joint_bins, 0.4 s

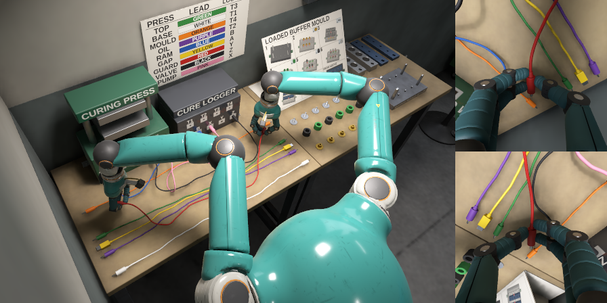R joints 124 76 -86 101 102 -86 10, 535 -241 73, 2 -3 -100, 74 67 0, 5, tips 0 -11 145, 12 11 146, -12 12 147. L joints 147 -6 120 100 75 79 79, 535 309 73, 2 5 -100, -75 66 1, 6, tips 0 12 145, 12 -10 146, -12 -12 146. Torso joints 342. Base. Camera -78 385 1025, 50 -38 -78, -56 -83 5

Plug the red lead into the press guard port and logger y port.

125 103 135 99 127 125 66 0 128 128 128 128 128 128 128 128 128 129 121 133 107 130 130 100 0 128 128 128 128 128 128 128 128 128 128 128 128 128
